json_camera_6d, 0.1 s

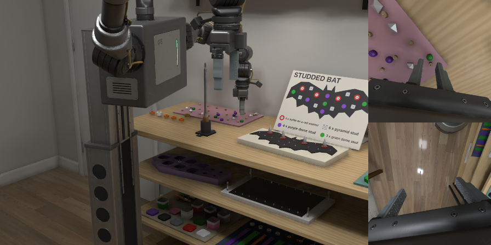R 102 -104 1113, 2 96 29, 38 -28 88, 110. L 284 -54 2259, 2 96 29, -5 29 -95, 27. Base. Camera 679, -2 -96 -29
{"right": {"position": [0.102, -0.104, 1.113], "rotation": [-0.924, -0.094, 0.370, 0.381, -0.277, 0.882], "gripper": 0.110}, "left": {"position": [0.284, -0.054, 2.259], "rotation": [0.999, -0.002, -0.052, -0.049, 0.293, -0.955], "gripper": 0.027}, "base": [0.000, 0.000, 0.000]}

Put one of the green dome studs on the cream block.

{"right": {"position": [0.102, -0.104, 1.113], "rotation": [-0.924, -0.094, 0.370, 0.382, -0.278, 0.882], "gripper": 0.110}, "left": {"position": [0.284, -0.048, 2.261], "rotation": [0.998, -0.001, -0.056, -0.054, 0.294, -0.954], "gripper": 0.027}, "base": [0.000, 0.000, 0.000]}
